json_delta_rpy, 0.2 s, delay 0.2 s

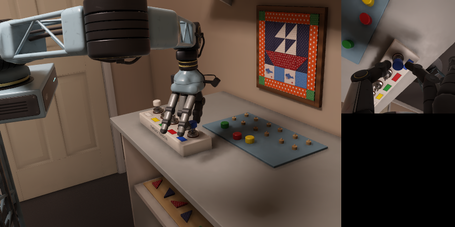R 600 17 100, 0 0 -100, -68 -73 0, 35, tips 0 -30 176, 30 124 157, 0 28 178, -30 125 157. Base. Camera 351 -1066 541, 15 93 -35, 98 -19 -8

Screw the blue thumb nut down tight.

{"arm": {"rotation": {"roll": 0.0, "pitch": 0.0, "yaw": -4.7}, "grip": 0.08, "thumb": {"thumb_x": 0.0, "thumb_y": 2.3, "thumb_z": 0.0}, "middle": {"middle_x": 0.0, "middle_y": -2.6, "middle_z": 0.0}}}
